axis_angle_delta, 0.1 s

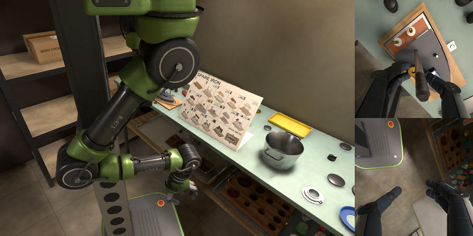R 161 -217 2, 31 1 -95, 95 4 31, 49, tips 0 -34 146, 12 32 147, -12 32 147. L 248 561 57, 0 0 -100, 96 -27 0, 14, tips 0 18 145, 12 -15 146, -12 -13 147. Base. Camera -56 -688 775, 27 76 -59, 95 -30 4

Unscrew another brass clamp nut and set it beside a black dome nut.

right position: 0.0 0.0 0.0; gripper: 5.0; thumb: 0.0 0.0 0.0; index: 0.0 0.0 0.0; middle: 0.0 0.0 0.0
left position: 0.0 0.1 0.0; rotation: 0.00 0.00 1.00 26.2; gripper: 0.0; thumb: 0.0 -0.9 -0.4; index: 0.0 0.7 -0.2; middle: 0.0 0.7 -0.3
base: 0.0 0.0 0.0
